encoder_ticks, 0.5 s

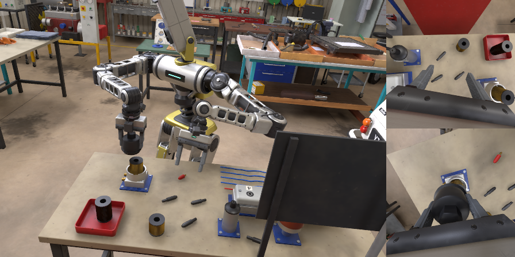R joints 90 2 -87 79 -92 93 -135, 440 60 192, 3 -1 -100, -51 86 -2, 69. L joints 42 74 -35 129 -118 91 62, 413 331 207, 43 12 -90, 28 -96 1, 78. Torso joints 454. Base. Camera 1097 807 822, -72 -50 -49, -60 80 7
3070,2072,1056,2942,998,3106,517,69,2527,2887,1645,3519,704,3088,2759,78,454,0,0,2048

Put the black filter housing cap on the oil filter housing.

2992,2019,1003,2867,953,3034,501,59,2518,2924,1658,3495,723,3075,2756,78,454,0,0,2048
